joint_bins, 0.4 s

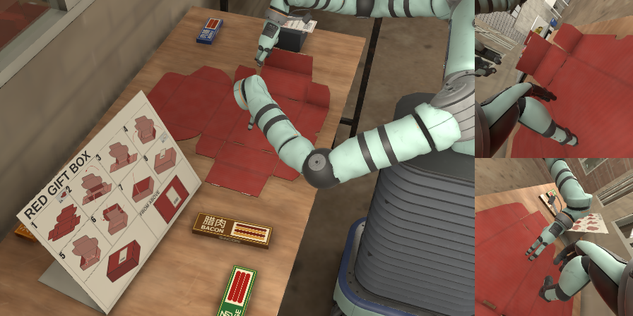R joints 68 33 -35 84 100 -93 -7, 578 -51 169, 18 -6 -98, 15 99 -3, 15, tips 14 20 90, 14 59 92, 5 36 62. L joints 59 34 -42 79 101 -74 -33, 569 58 54, 18 -4 -98, -1 100 -5, 75, tips 15 3 105, 19 -79 107, 4 -90 105. Torso joints 218. Base. Camera 249 1127 1033, 23 -66 -72, -94 -33 0

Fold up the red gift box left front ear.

127 125 132 122 127 134 118 47 128 128 128 128 128 128 128 128 128 84 179 146 194 143 136 148 255 128 130 128 128 125 127 128 128 128 128 128 128 128
